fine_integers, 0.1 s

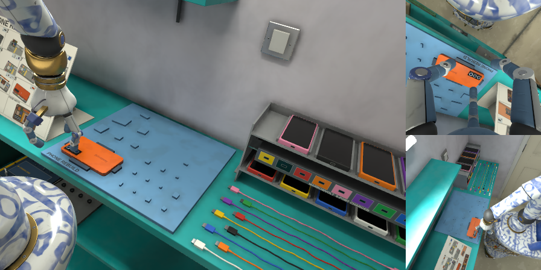R 312 119 922, 0 0 -100, 0 100 0, 74, tips 0 -45 147, 39 22 147, -39 23 147. Base. Camera -34 -390 1375, 76 30 -57, 47 -87 17
31163,11877,92216,78,31410,41,7376,0,-4486,14662,3853,2245,14680,-3915,2254,14675,0,0,0

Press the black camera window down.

done
